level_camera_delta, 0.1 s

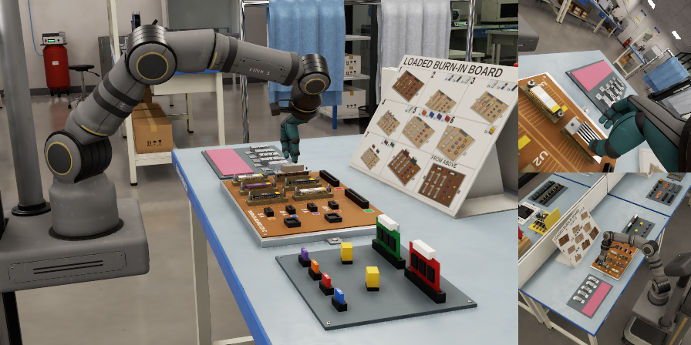R 62 316 1295, 0 100 1, -26 -1 97, 29, tips 12 18 104, 17 59 105, 3 60 105. Base. Camera 1185, -1 26 96, 100 3 0

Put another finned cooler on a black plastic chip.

R486488560500499500501t500500500i500500500m500500500
